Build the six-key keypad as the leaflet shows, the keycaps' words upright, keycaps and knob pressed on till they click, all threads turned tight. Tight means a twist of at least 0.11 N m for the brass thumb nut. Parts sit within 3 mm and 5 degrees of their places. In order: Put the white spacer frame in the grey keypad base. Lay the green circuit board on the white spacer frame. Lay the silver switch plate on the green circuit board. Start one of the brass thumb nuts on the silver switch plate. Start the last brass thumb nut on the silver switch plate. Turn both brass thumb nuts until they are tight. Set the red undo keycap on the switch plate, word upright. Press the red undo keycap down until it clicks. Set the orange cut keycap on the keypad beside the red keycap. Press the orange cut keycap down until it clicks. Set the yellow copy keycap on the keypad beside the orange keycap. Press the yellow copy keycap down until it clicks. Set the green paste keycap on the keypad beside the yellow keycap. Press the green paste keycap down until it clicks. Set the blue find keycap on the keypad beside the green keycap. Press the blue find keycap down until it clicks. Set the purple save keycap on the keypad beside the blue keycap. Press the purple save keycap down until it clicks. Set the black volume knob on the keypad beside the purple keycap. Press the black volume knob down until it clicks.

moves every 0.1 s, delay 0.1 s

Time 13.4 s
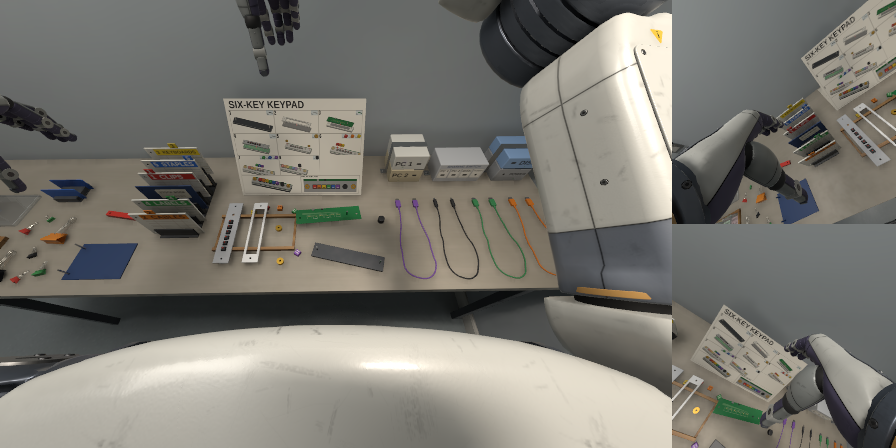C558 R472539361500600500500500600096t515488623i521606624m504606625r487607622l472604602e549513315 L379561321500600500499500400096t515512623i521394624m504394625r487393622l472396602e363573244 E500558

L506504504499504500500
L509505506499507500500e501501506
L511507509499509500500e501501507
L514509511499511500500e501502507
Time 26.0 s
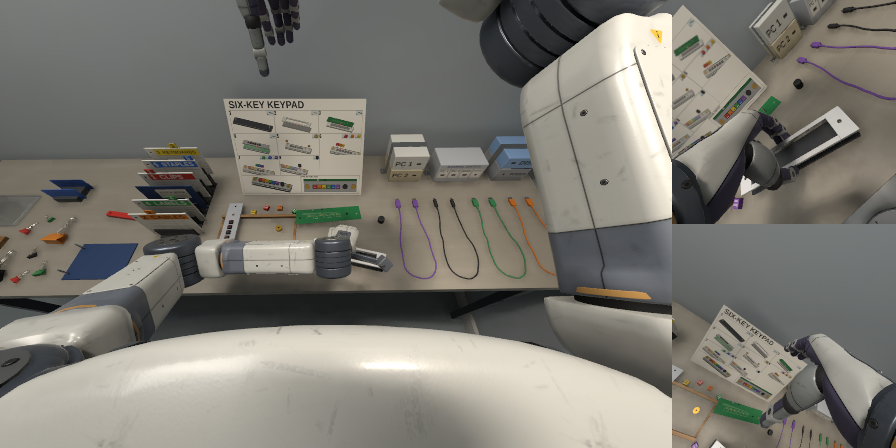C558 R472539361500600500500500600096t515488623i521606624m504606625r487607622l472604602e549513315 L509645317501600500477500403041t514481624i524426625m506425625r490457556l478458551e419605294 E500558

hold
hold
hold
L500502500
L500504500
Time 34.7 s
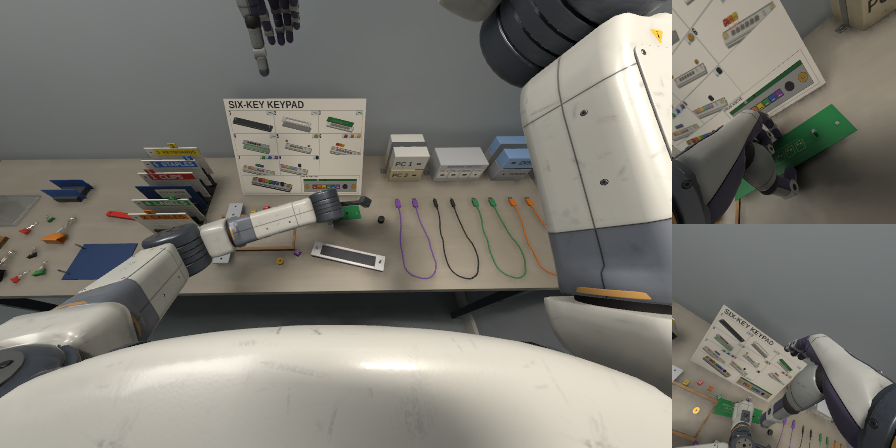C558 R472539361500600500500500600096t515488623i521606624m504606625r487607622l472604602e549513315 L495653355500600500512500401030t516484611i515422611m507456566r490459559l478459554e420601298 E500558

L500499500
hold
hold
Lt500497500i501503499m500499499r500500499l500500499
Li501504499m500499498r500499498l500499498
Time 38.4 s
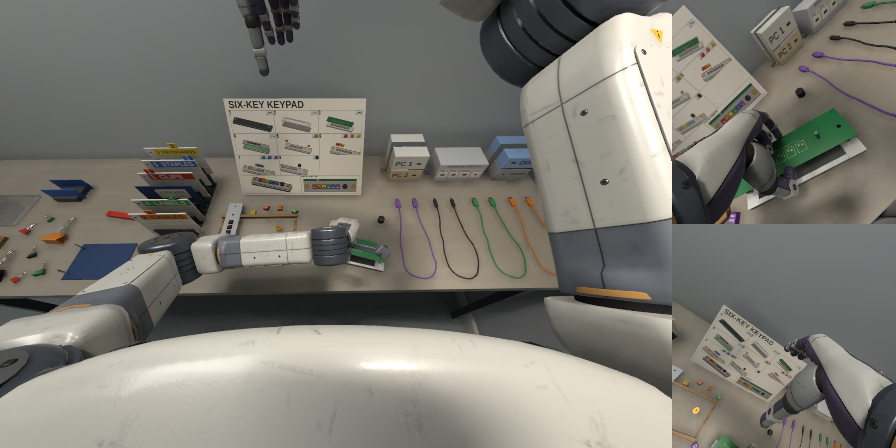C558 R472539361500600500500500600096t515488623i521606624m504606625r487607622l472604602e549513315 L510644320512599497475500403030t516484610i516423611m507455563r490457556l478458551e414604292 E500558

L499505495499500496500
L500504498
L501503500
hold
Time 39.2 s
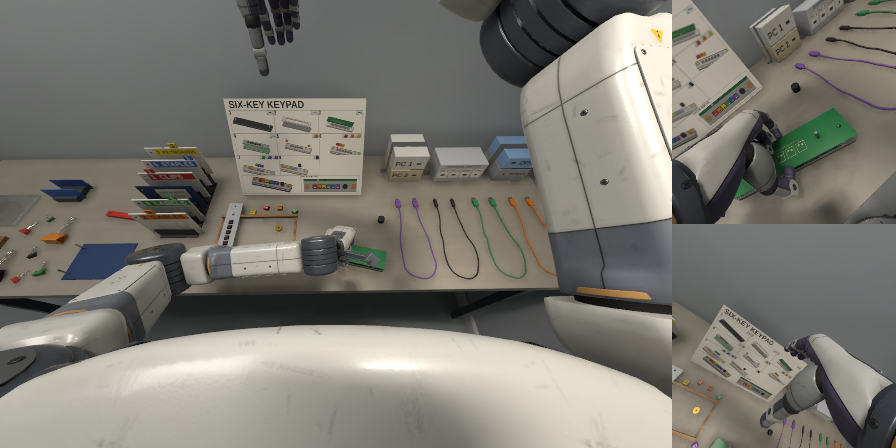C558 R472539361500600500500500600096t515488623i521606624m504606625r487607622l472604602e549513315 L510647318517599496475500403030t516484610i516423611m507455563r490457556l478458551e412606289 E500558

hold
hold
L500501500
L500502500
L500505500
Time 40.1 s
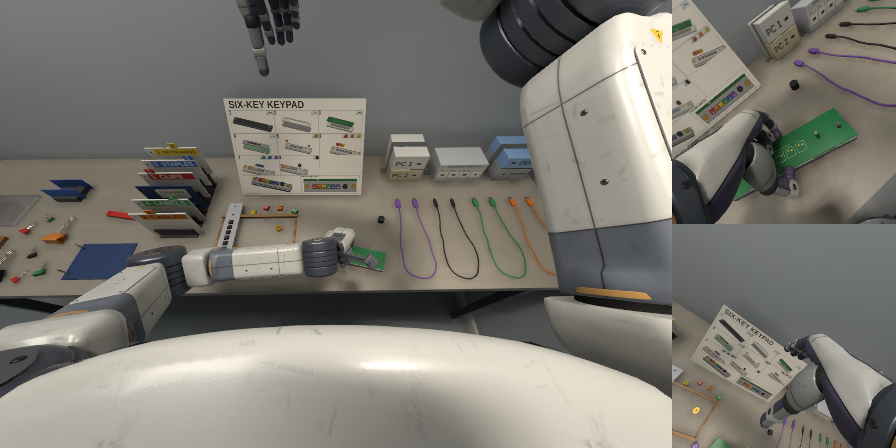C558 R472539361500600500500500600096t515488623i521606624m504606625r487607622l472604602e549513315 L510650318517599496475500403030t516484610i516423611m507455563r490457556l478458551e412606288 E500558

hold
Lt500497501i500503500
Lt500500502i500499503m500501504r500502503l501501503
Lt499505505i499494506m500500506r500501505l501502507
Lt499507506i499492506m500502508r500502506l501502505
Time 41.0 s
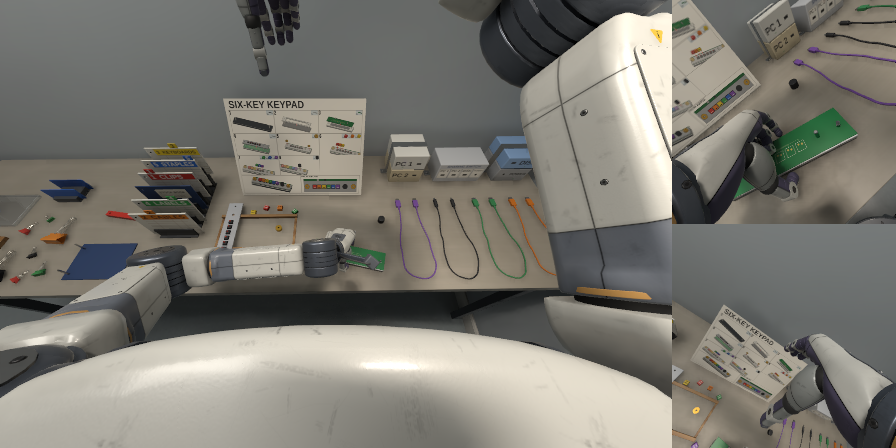C558 R472539361500600500500500600096t515488623i521606624m504606625r487607622l472604602e549513315 L510650318517599496475500403041t515491617i515414618m507456574r490459563l478461558e412606289 E500558

L500484500r500500502
L500475500r500500502
L500473501
L500479500
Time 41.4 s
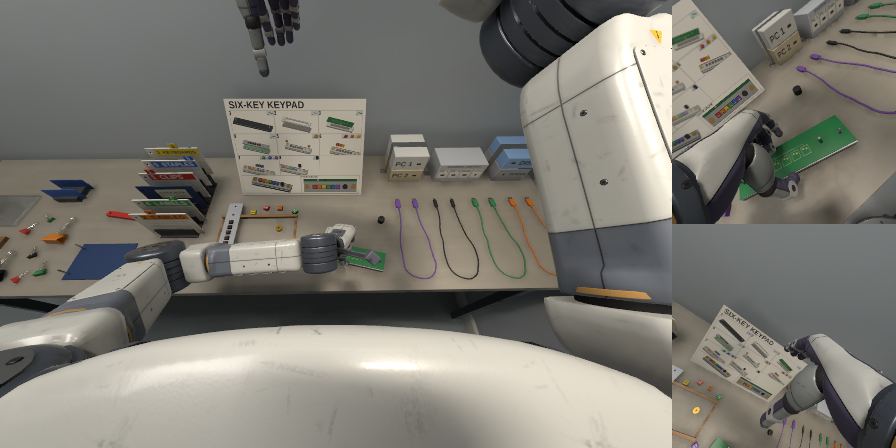C558 R472539361500600500500500600096t515488623i521606624m504606625r487607622l472604602e549513315 L510642318517599496475500403041t515491617i515415618m507456574r490460566l478461559e412604291 E500558

L500487500
hold
hold
L500500500
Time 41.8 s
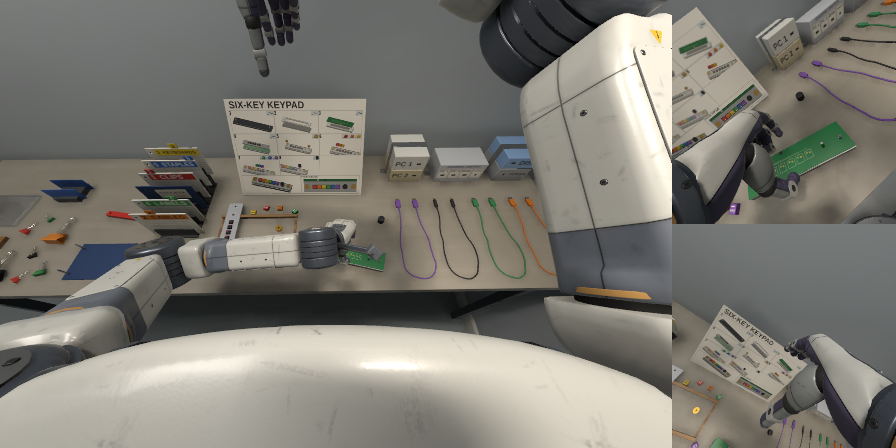C558 R472539361500600500500500600096t515488623i521606624m504606625r487607622l472604602e549513315 L510639318517599496475500403041t515491617i515415618m507456574r490460566l478461559e412603292 E500558

hold
B500501500
B500509500
B500524500
B500540499
B499549499
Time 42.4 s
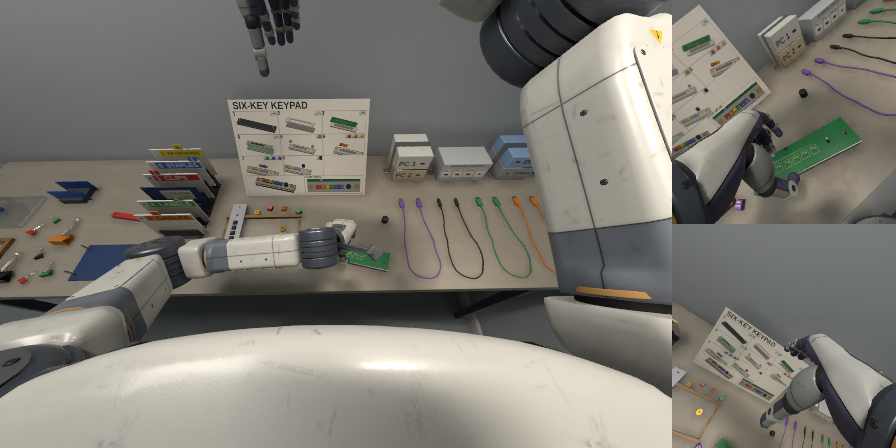C558 R472539361499600500500500600096t515488623i521606624m504606625r487607622l472604602e548513315 L509639318516599496475500403041t515491617i515415618m507456574r490460566l478461559e410603292 E500558

B499551500
B499547500
B499536500
B500518500
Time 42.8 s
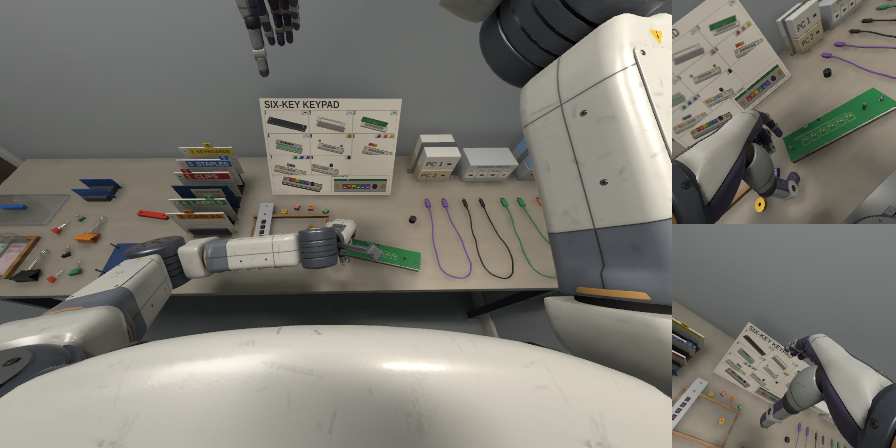C558 R472539361500600500500500600096t515488623i521606624m504606625r487607622l472604602e551513315 L510639318517598496475501403041t515491617i515415618m507456574r490460566l478461559e414603292 E500558

hold
hold
hold
hold
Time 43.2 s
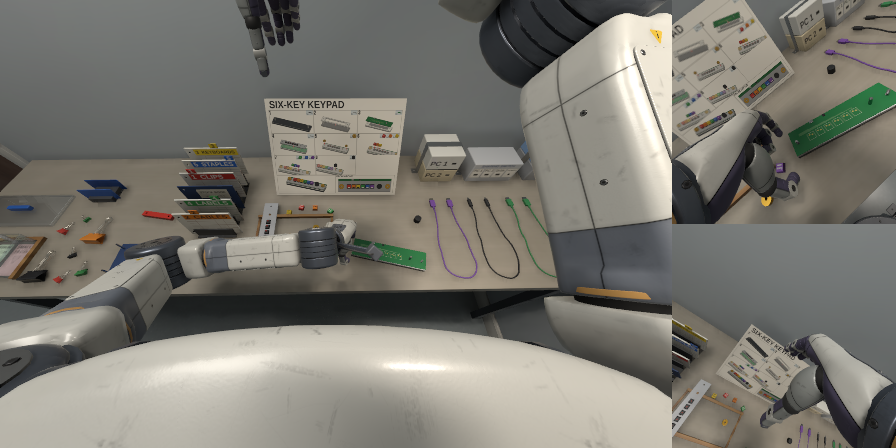C558 R472539361500600500501500600096t515488623i521606624m504606625r487607622l472604602e548513315 L509639318516599496475500403041t515491617i515415618m507456574r490460566l478461559e411603292 E500558

hold
hold
hold
hold
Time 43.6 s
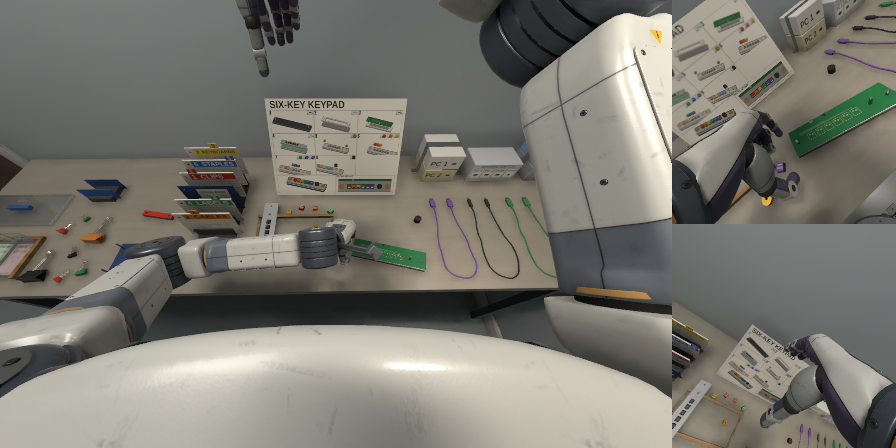C558 R472539361500600500500500600096t515488623i521606624m504606625r487607622l472604602e550513315 L510639318517599496475500403041t515491617i515415618m507456574r490460566l478461559e413603292 E500558

hold
hold
L498500500
L494500500500501500500
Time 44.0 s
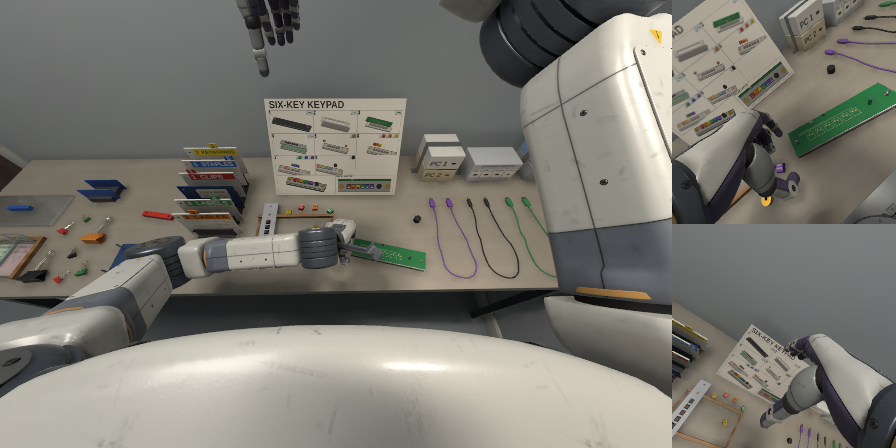C558 R472539361500600500500500600096t515488623i521606624m504606625r487607622l472604602e550513315 L510639318517599496475500403041t515491617i515415618m507456574r490460566l478461559e412603292 E500558

L487499499500503501500
L473498498500506501500
L459497497501509502500
L447497496501512502500e442469481
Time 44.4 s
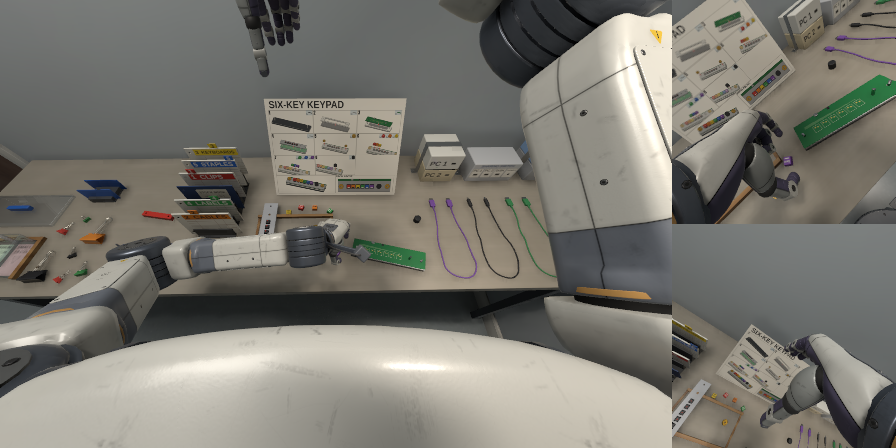C558 R472539361500600500500500600096t515488623i521606624m504606625r487607622l472604602e549513315 L500638317515599496468500405041t515491617i515415618m507456574r490460566l478461559e401599289 E500558

L441496495501514502500e437460475
L438496495501514502500e437454468
L437495495501514502500
L437495495501515503500
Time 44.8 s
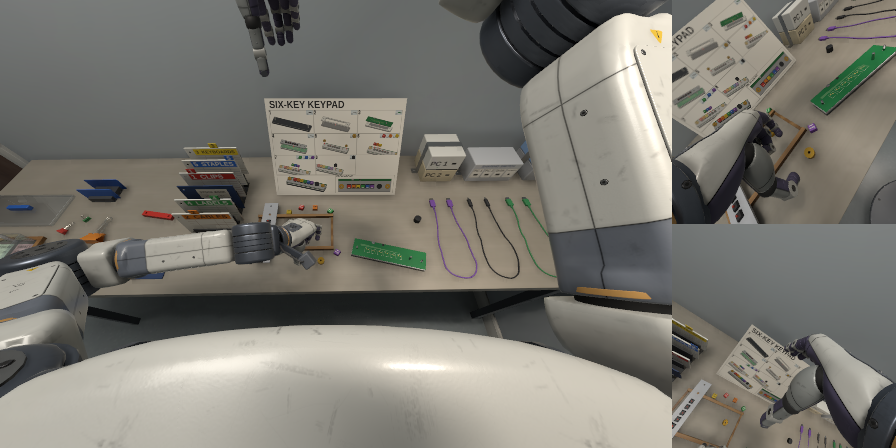C558 R472539361500600500500500600096t515488623i521606624m504606625r487607622l472604602e550513315 L476637315511599495451501413041t515491617i515415618m507456574r490460566l478461559e378582277 E500558

L437495495501515503500
L437496495501514502500
L436496496501514502500
L437496496501514502500
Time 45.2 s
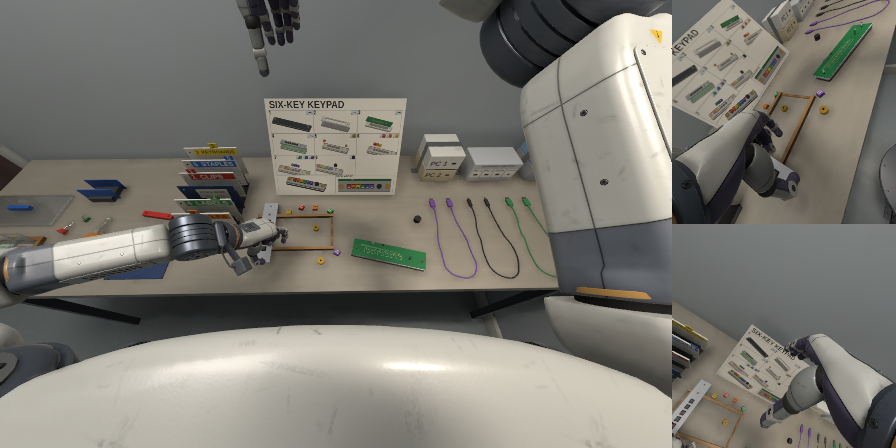C558 R472539361500600500500500600096t515488623i521606624m504606625r487607622l472604602e550513315 L451635313506600495435500424041t515491617i515415618m507456574r490460566l478461559e363563259 E500558

L438496496502514502500
L438496495502514502500
L439496495502515502500
L439496495502515502500
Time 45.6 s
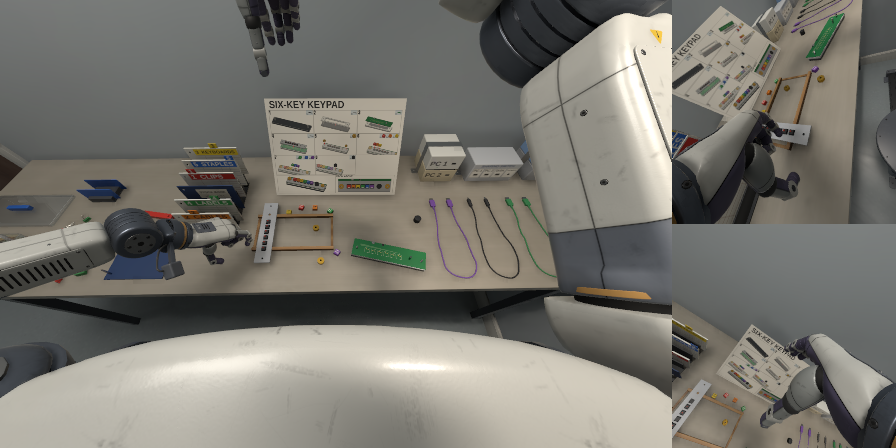C558 R472539361500600500500500600096t515488623i521606624m504606625r487607622l472604602e549513315 L426633312503600497422500438041t515491617i515415618m507456574r490460566l478461559e358550243 E500558

L439496495502515501500
L444496495502514501500
L451496496502512501500
L464497497501509501500
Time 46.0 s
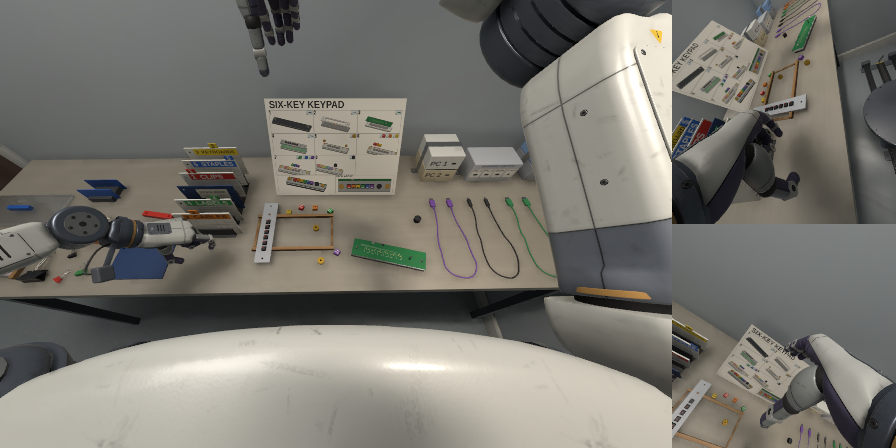C558 R472539361500600500500500600096t515488623i521606624m504606625r487607622l472604602e550513315 L404632310501600499412500453041t515491617i515415618m507456574r490460566l478461559e358544234 E500558

L476499498501506500500
L489500499
L496500500
hold
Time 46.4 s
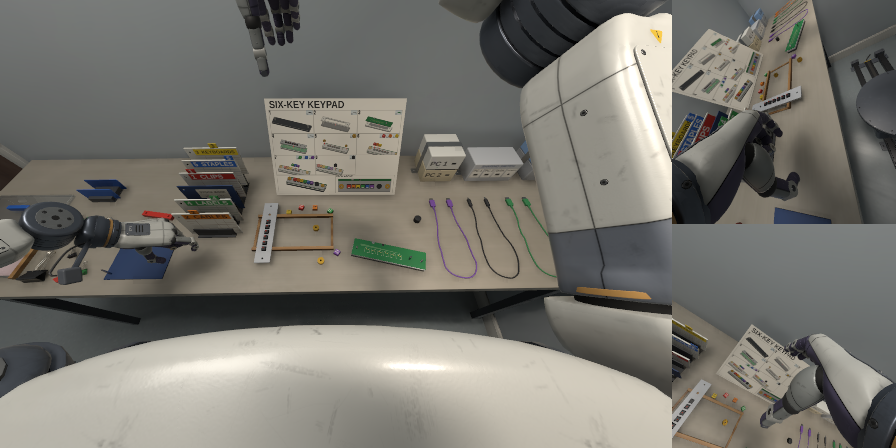C558 R472539361500600500500500600096t515488623i521606624m504606625r487607622l472604602e549513315 L397631309501600500409501458041t515491617i515415618m507456574r490460566l478461559e358543233 E500558

hold
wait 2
R498501499499499501500
R496503498498499503500
R493505496497498505500e504502501
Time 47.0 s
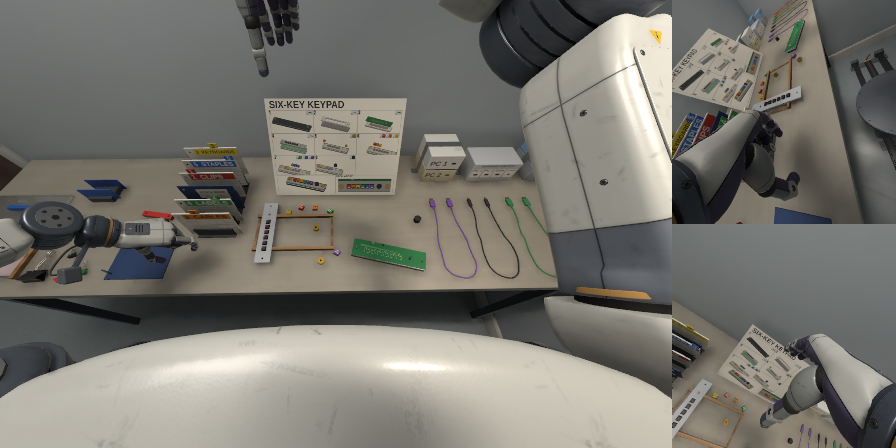C558 R471539361498600499500501600096t515488623i521606624m504606625r487607622l472604602e550514315 L397631310501600500409501458041t515491617i515415618m507456574r490460566l478461559e358543233 E500558

R490507494495497508500e506501501
R486508491493495511500e507503502
R483508488491495514500e508506503
R480508485489495516500e509507503
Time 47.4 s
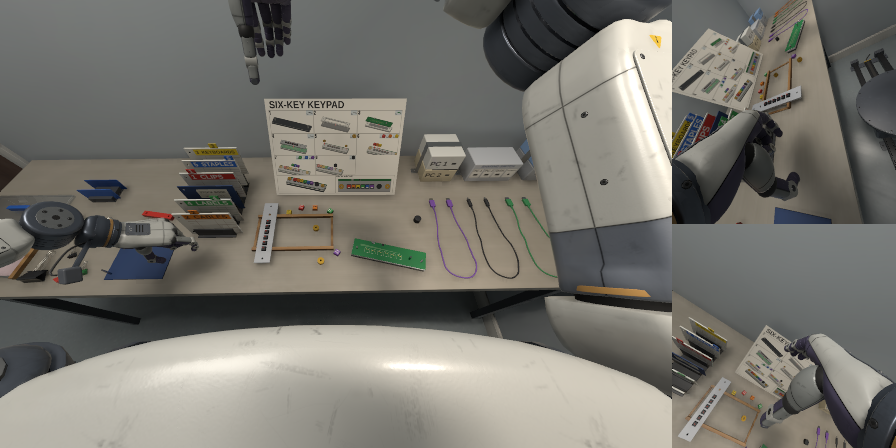C558 R465542357485598490493509599096t515488623i521606624m504606625r487607622l472604602e552515316 L398631310501600500409501458041t515491617i515415618m507456574r490460566l478461559e358543233 E500558

R478507482487495519500e511507503
R476504479485495522500e513508503
R475500476483496524500e515509503
R475495473480497526500e516510503
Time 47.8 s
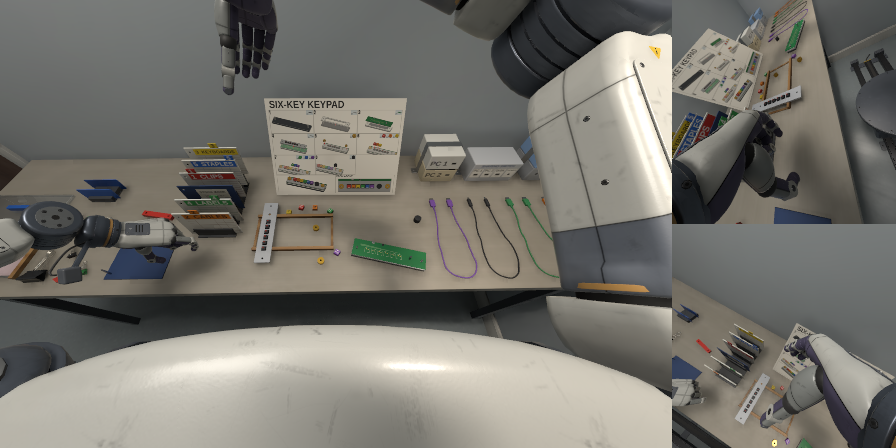C558 R455543348460586470482525595096t515488623i521606624m504606625r487607622l472604602e557518317 L398631309501600500409501458041t515491617i515415618m507456574r490460566l478461559e358543233 E500558

R476489472478498529500e518510503
R478482473475500531500e519513503
R481474476472502532500e519514503
R486467480468505533500e521515502
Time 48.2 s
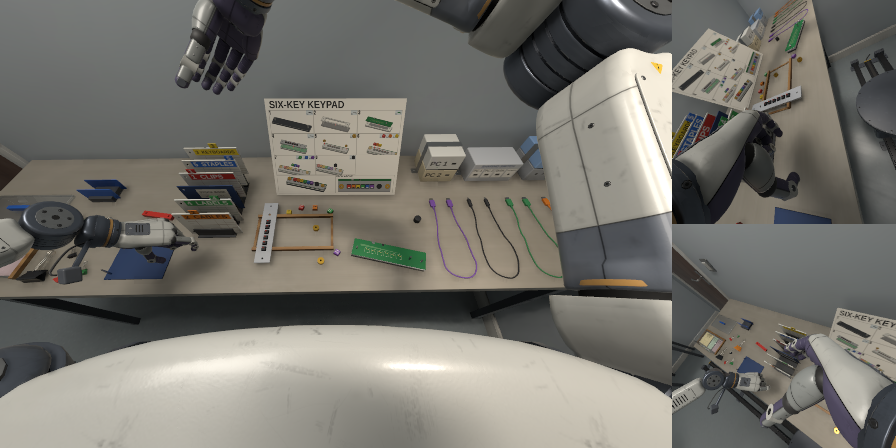C558 R445536337432550447467544583096t515488623i521606624m504606625r487607622l472604602e563522318 L398631309501600500409501458041t515491617i515415618m507456574r490460566l478461559e358543233 E500558

R492462487466507534500e521516502
R499458496463509535500e522517501
R507456509460512534500e523518500
R515458521457515533500e523518499
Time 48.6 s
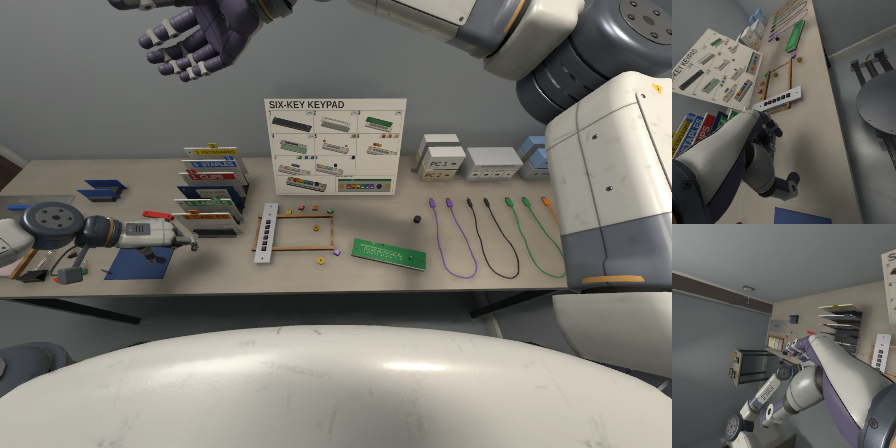C558 R443517335416486447451561562096t515488623i521606624m504606625r487607622l472604602e572528318 L398631309501600500409501458041t515491617i515415618m507456574r490460566l478461559e358543233 E500558

R523464533455517532500e524518498
R531474544454519531500e524519497
R539487555451521529500
R545504560450523526500
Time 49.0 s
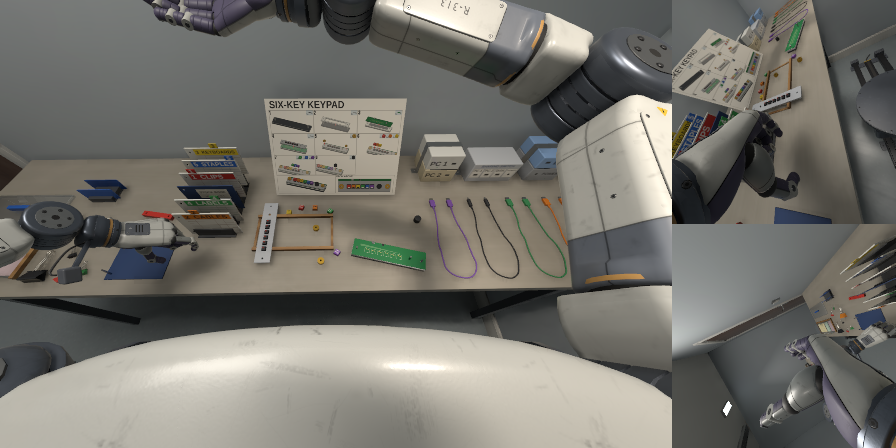C558 R455504353427432496435568535096t515488623i521606624m504606625r487607622l472604602e581535317 L397631310501600500409501458041t515491617i515415618m507456574r490460566l478461559e358543233 E500558

R544522559449524523500e518519496
R524543546449520518500
R488563524449513512500e480520508
R457575503450506507500e460518513 Le500501500
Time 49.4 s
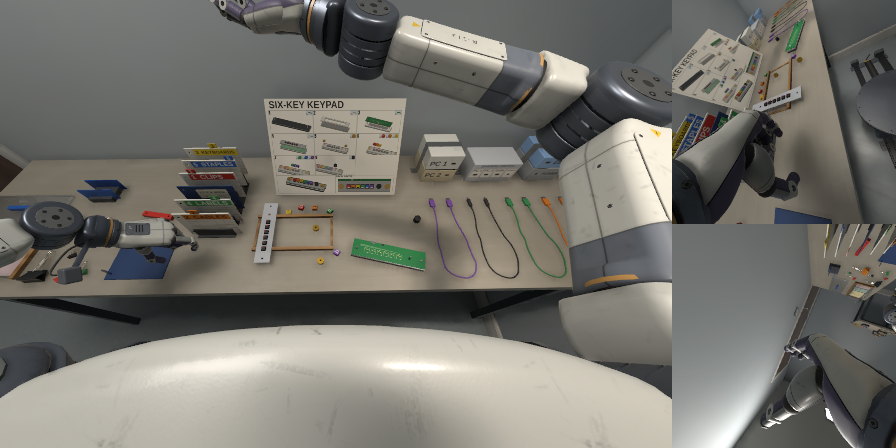C558 R465519374452437561424564506096t515488623i521606624m504606625r487607622l472604602e582542317 L397631310500600500409501458041t515491617i515415618m507456574r490460566l478461559e358543233 E500558

R448579491450504504500e455517512
R461576492449505504500
R480568497448509505500
R492561499448512506500e479499503
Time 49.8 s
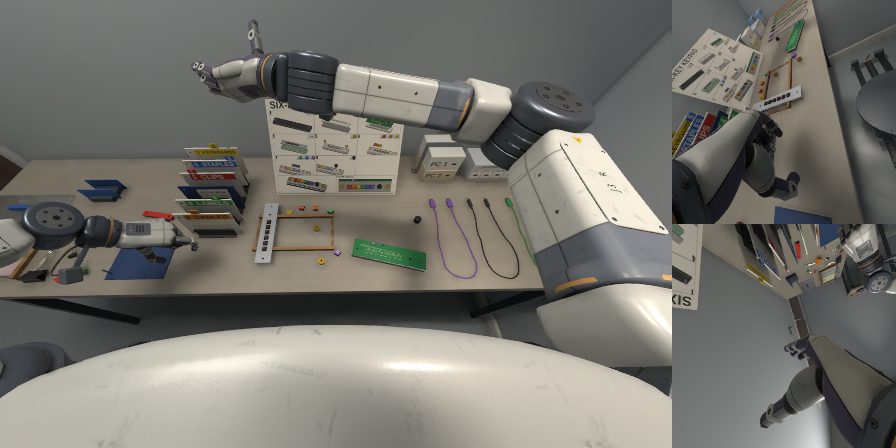C558 R451551373461489592418551472096t515488623i521606624m504606625r487607622l472604602e568548321 L398632310501600500409501458041t515491617i515415618m507456574r490460566l478461559e359543234 E500558

R496556495450513506500e483497502
R495553488452514506500e483497502
R494548482454515504500e484499501
R495543478456515503500e484499501
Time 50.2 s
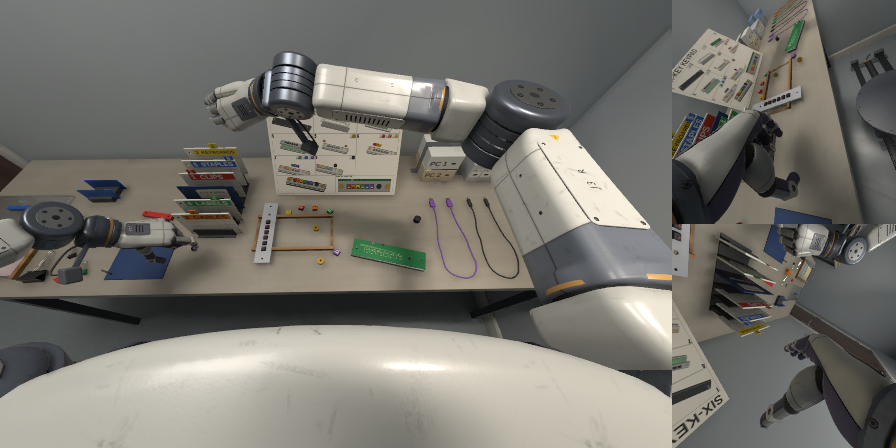C558 R449574369477547585409521464096t515488623i521606624m504606625r487607622l472604602e561547321 L398631309501600500409501458041t515491617i515415618m507456574r490460566l478461559e358543233 E500558

R496536475459514502500e484498501
R497532473463514501500e486500500 Le500502500
R496525472466513500500e487500500 Le500501500
R495520473469512499500e487500500
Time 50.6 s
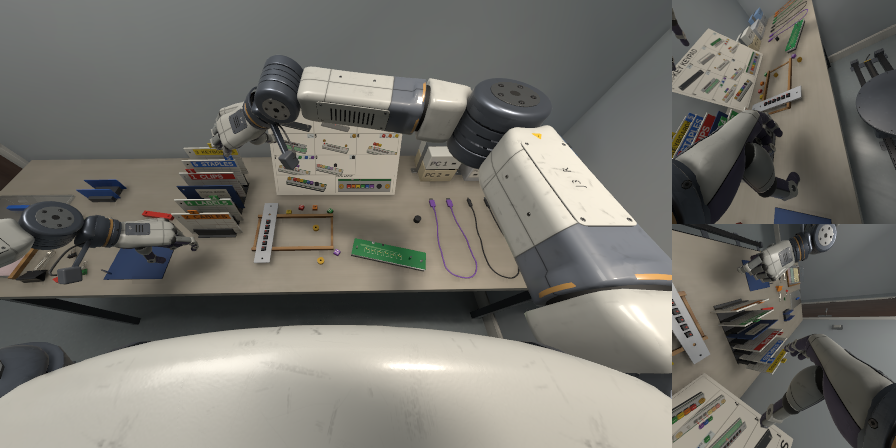C558 R448589357490584554403503476096t515488623i521606624m504606625r487607622l472604602e555547322 L397631309501600500409501458041t515491617i515415618m507456574r490460566l478461559e358543233 E500558

R495516474471511499500e488500500
R496512476474511499500e489500500
R497509478477509498500e492500500
R497507480481508498500e494500499
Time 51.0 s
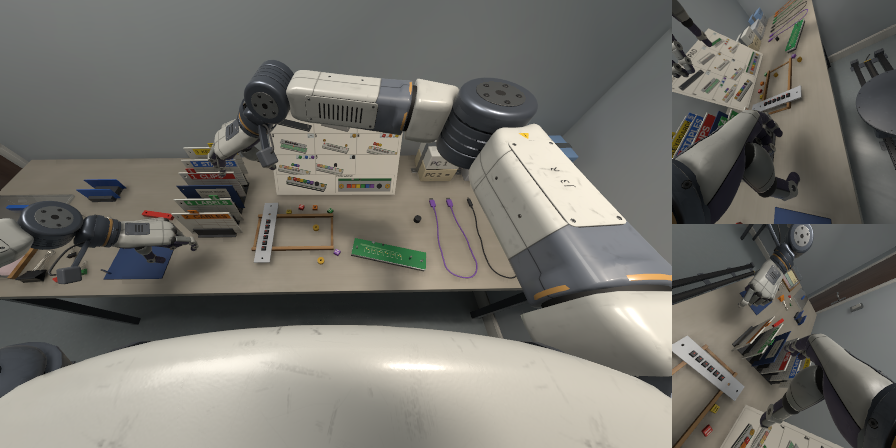C558 R447594346497598521400499491096t515488623i521606624m504606625r487607622l472604602e551547321 L397631309501600500409501458041t515491617i515415618m507456574r490460566l478461559e358543233 E500558

R497505483484506498500e494501500 Le500499501
R497502487487505499500e494499500
R498502491491504499500
R499500494494502499500
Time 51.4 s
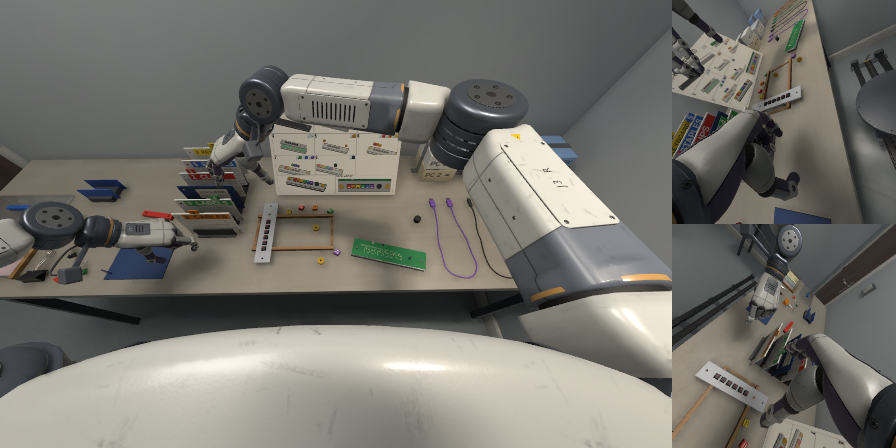C558 R445596340500600503400500498096t515488623i521606624m504606625r487607622l472604602e549547321 L398631309501600500409501458041t515491617i515415618m507456574r490460566l478461559e358543233 E500558

R500501497
R500501499499500500500
hold
hold
hold
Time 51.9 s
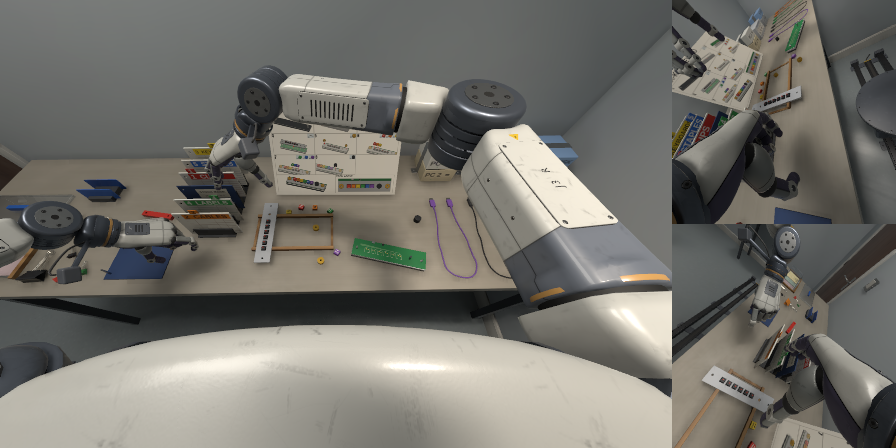C558 R445596339500600500400500499096t515488623i521606624m504606625r487607622l472604602e549547321 L397631309501600500409501458041t515491617i515415618m507456574r490460566l478461559e358543233 E500558

Rr500499500
Ri501500500m501500500r500480501l501492504
Ri502500500r501448487l503463506
Ri502500500m502500500r502438457l507439486
Rr502460447l506448460
Rl504475456
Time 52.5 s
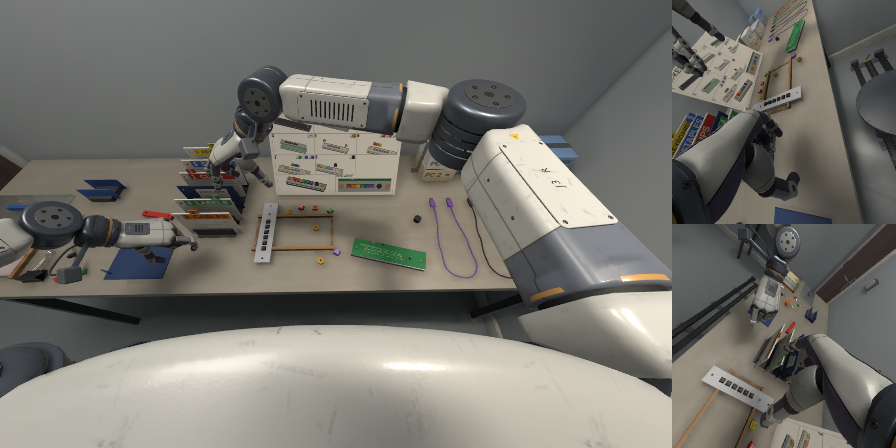C558 R445596339500600500400500499096t515488623i523606624m506606625r489544593l477551599e549547321 L397631309501600500409501458041t515491617i515415618m507456574r490460566l478461559e358543233 E500558

Rr501499488l500497475
Rr500500498l501500492
Rt500505501i500492501m500494500r500500497l500500495
R500504500t500512501i500485501m500488500l500500496
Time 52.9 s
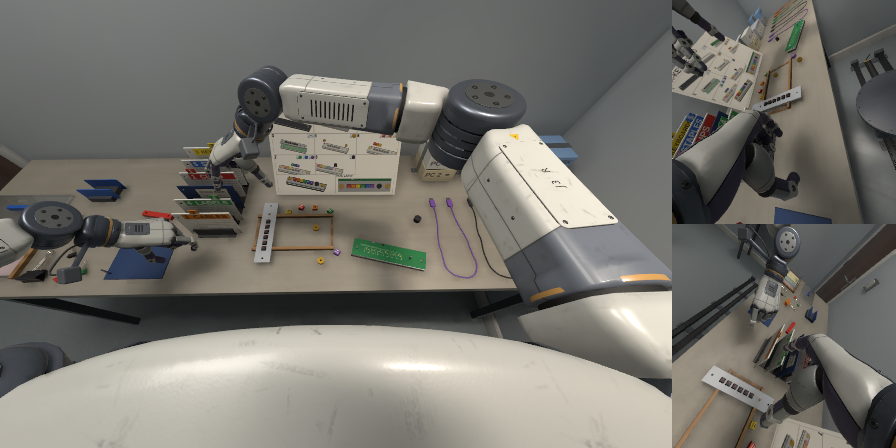C558 R445596339500600500400500499096t515488623i523605624m506606625r490540569l479539563e549547321 L397631309501600500409501458041t515491617i515415618m507456574r490460566l478461559e358543233 E500558

R500509500500501500500t500513501i501486501m500488500
R500520500t500513500i501489500m500488500
R500529500t500506500i500496500m500489500
R500538500t500506500i500497500m500495500
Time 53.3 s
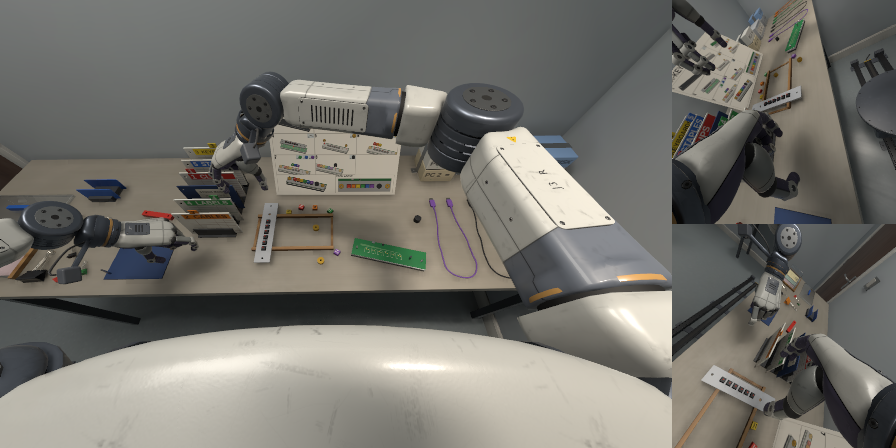C558 R445601339500600500400500500070t515504624i524588626m506591625r490540566l478539560e549551321 L398631310501600500409501458041t515491617i515415618m507456574r490460566l478461559e358543233 E500558

R500542500t500502500i499500500m501500500
R500545499t500513500i500494500m500496500r500500499l501500499
R500545500t500502500i500498500m500498500r500500499l501500500e498533494
R500544500t500513499i500494500m500492499r500500499l500500499
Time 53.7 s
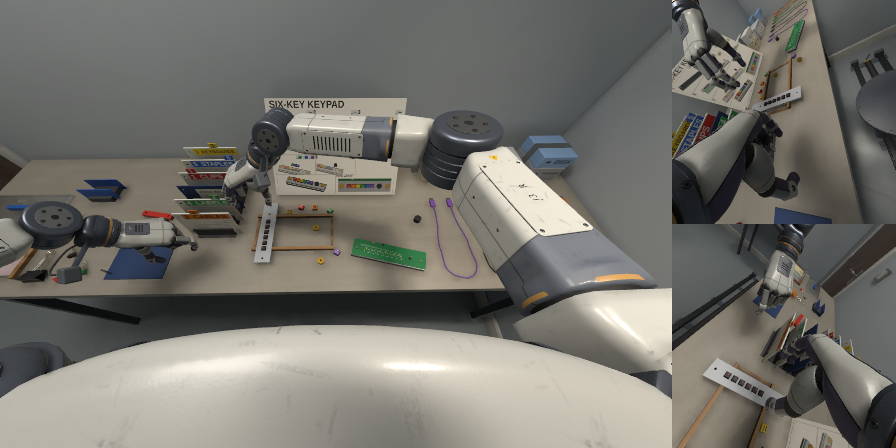C558 R445618339500600500400500500058t515512625i523584626m506585625r490540566l479539559e548562320 L398631309501600500409501458041t515491617i515415618m507456574r490460566l478461559e358543233 E500558

R500544500t500496500i500501500m500501500r500500501l500500501
R500541500m500501500l500500501e496531490
R500535500l501500500e496530490
R500525500m500501500
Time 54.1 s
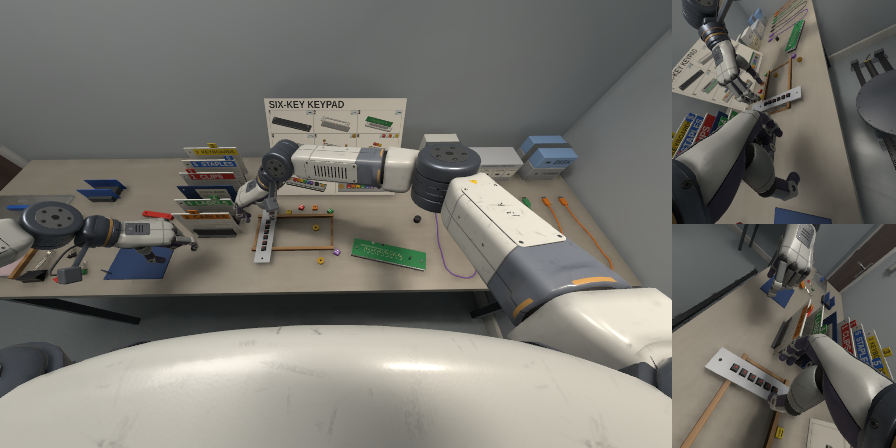C558 R445635339500600500400500499059t515511625i524584626m506584625r490540566l479539560e546575316 L398631309501600500409501458041t515491617i515415618m507456574r490460566l478461559e358543233 E500558

R500516500i500501500
R500507500
hold
R500500500
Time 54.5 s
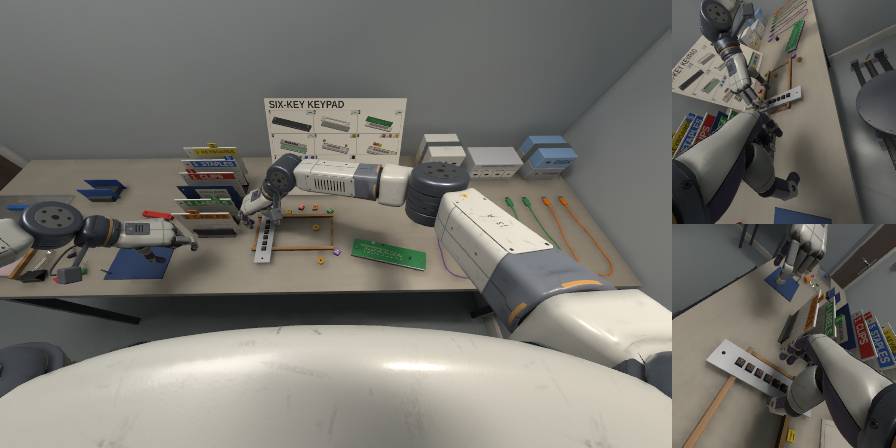C558 R445640339500600500400500500061t515509625i524585626m506585625r490540566l479539560e545577315 L397631309501600500409501458041t515491617i515415618m507456574r490460566l478461559e358543233 E500558

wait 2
R500504500
R500508499
R500515499500499500500
R500519500
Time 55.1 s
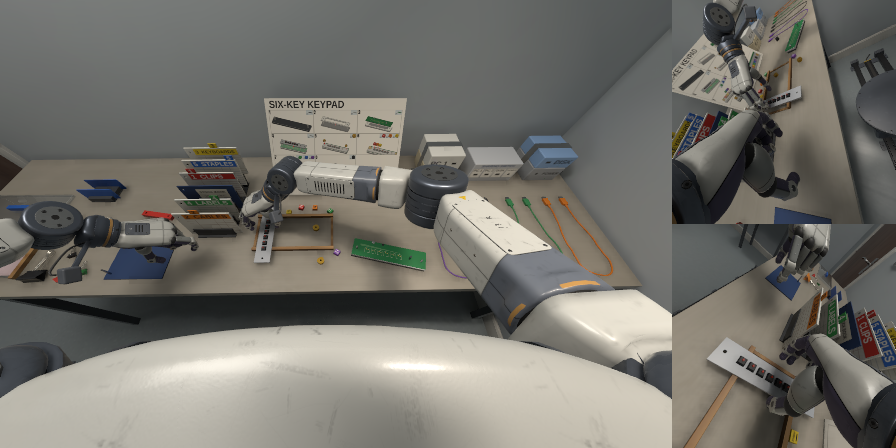C558 R445643339500600500400500499061t515509625i524585626m506585625r490540566l479539560e545579314 L397631310501600500409501458041t515491617i515415618m507456574r490460566l478461559e358543233 E500558

R501518500
R500513500
R500506500
hold
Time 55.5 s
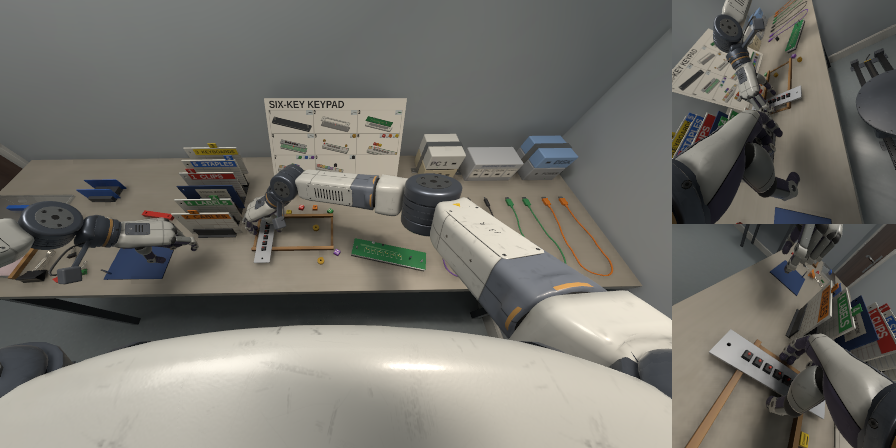C558 R445649339500600500400500499061t515509625i524585626m506585625r490540566l479539560e544582313 L397631309501600500409501458041t515491617i515415618m507456574r490460566l478461559e358543233 E500558

hold
hold
Rt500506500i500495500m500494500
Rt500512500i500489500m500488500
Rt500512500i500489500m500488500
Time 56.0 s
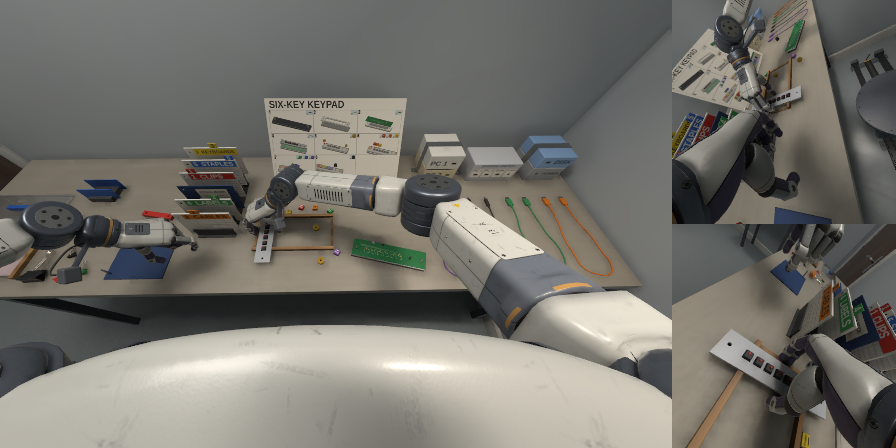C558 R445649338500600500400500499050t515514625i524580626m506579625r490540566l479539560e544582313 L397631309501600500409501458041t515491617i515415618m507456574r490460566l478461559e358543233 E500558

Rt500506500m500493500
Rt500503499i500499499m500499499r500500499
Rt501512498i499497499m500497498r500500497l500500498
Rt501520495i499493498m500493497l500500497
R500500500t501518497r500500497
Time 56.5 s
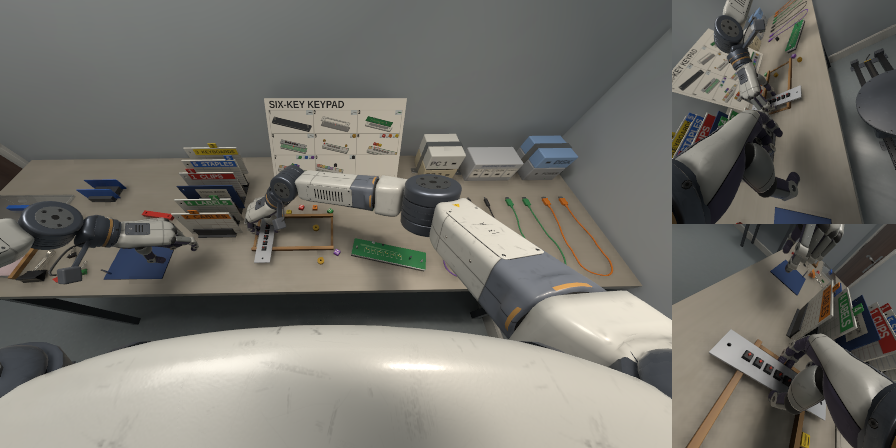C558 R446649338500600500400500499042t515519624i523576625m506576625r490540565l479539558e544582313 L398631309501600500409501458041t515491617i515415618m507456574r490460566l478461559e358543233 E500558

Rt501519496i499489498m499489497r500500497l501500497
R500497500r500500497
R501493500500501501500r500500497l501501498
R508486499500504501500m500489498r500500497l500500498
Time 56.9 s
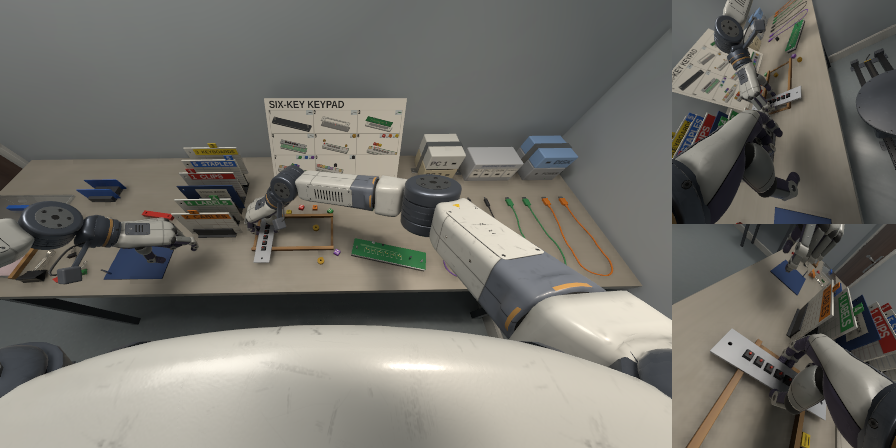C558 R446648338500600500400500499041t515519624i523575625m506575625r490540561l479539555e544582313 L398631309501600500409501458041t515491617i515415618m507456574r490460566l478461559e358543233 E500558

R517481498500509500500e526485509
R532479496500517499500r500501497l500500498
R545480494500524500500
R556486492500531500500
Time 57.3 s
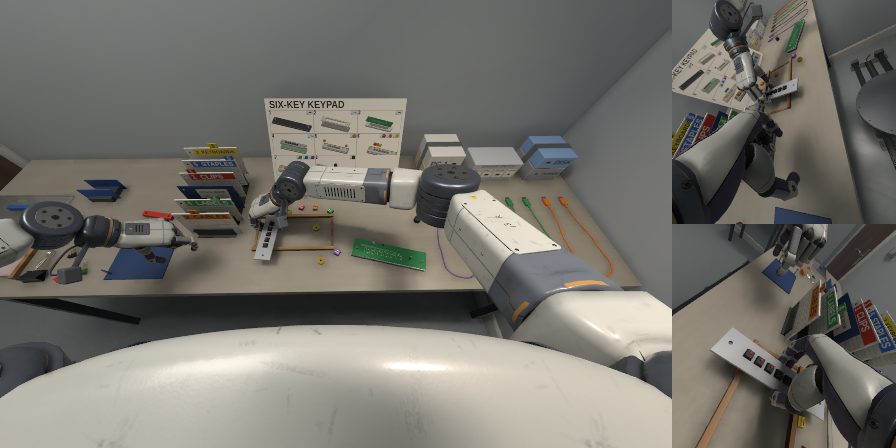C558 R454642337500600501401500515041t515519624i523575625m506575625r490540558l479540553e559576316 L398631309501600500409501458041t515491617i515415618m507456574r490460566l478461559e359543233 E500558

R563492490499535500500r500501499l500501499
R565497490499536501500
R565499490499537500500
R566500490499537500500t500519496r499501499l500501499
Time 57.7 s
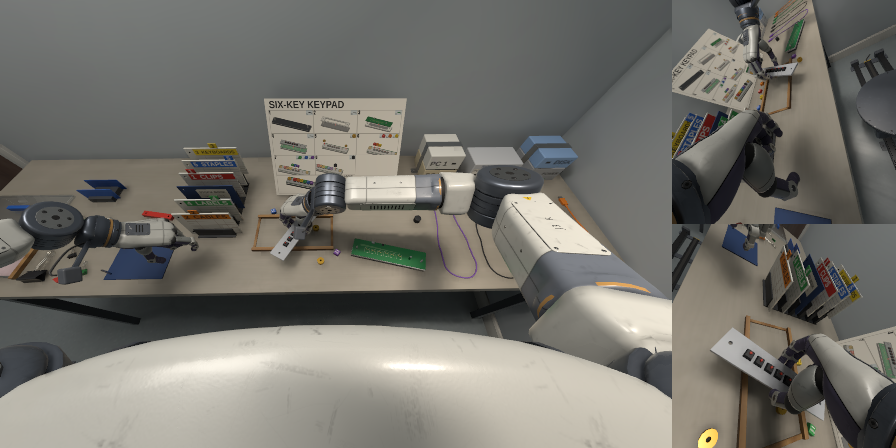C558 R479639334499600500418499557041t515519624i523575625m506575625r490541557l478541552e584580309 L397631309501600500409501457041t515491617i515415618m507456574r490460566l478461559e358543233 E500558

R566500490500537500500
R566501491500537499500e542511470
R566501491499537499500e537507471
R566501491499537499500e535504471
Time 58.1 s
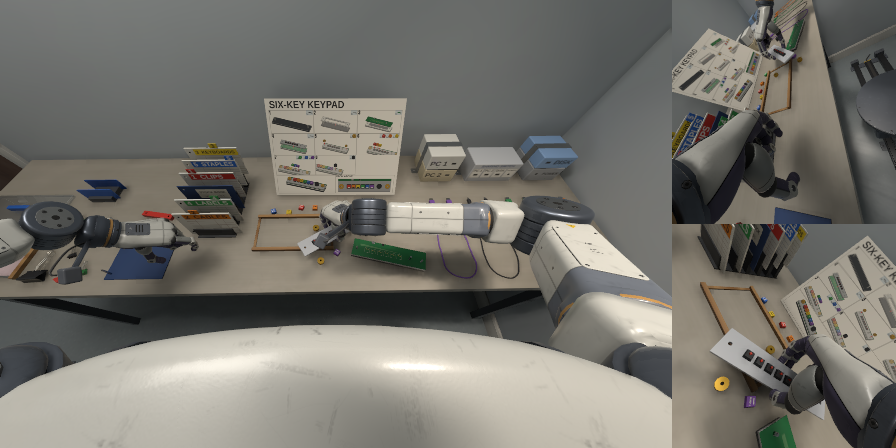C558 R505639330499600501456499590041t515519624i523575625m506575625r490542556l478541551e601585297 L397631310501600500409501457041t515491617i515415618m507456574r490460566l478461559e358543233 E500558

R565501490499536499500e532503470
R562501491499535499500e529501472
R557502492499532499500e525499475
R545504494499525499500e518499481
